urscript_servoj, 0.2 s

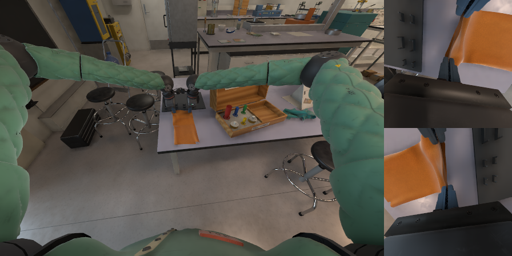R joints 95 25 -109 95 89 -62 -25, 821 16 86, 12 14 -98, 99 9 14, 3. L joints 103 35 -121 101 91 -56 -21, 816 118 86, 14 -11 -98, -99 -9 -13, 2. Torso joints 613. Base. Head 0 46. Camera 148 1 623, 69 0 -72, 0 -100 0
servoj([1.6649, 0.4445, -1.9094, 1.6620, 1.5471, -1.0894, -0.4446]) # right
rq_move(248) # right
servoj([1.8063, 0.6075, -2.1082, 1.7628, 1.5954, -0.9737, -0.3658]) # left
rq_move(250) # left
set_torso([0.613])
set_base([0.000, 0.000, 0.0000])
set_head([-0.0011, 0.7984])

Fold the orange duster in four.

servoj([1.7019, 0.4732, -1.9309, 1.7605, 1.4638, -1.0573, -0.3503]) # right
rq_move(254) # right
servoj([1.8534, 0.6262, -2.1378, 1.8607, 1.4939, -0.9480, -0.2531]) # left
rq_move(255) # left
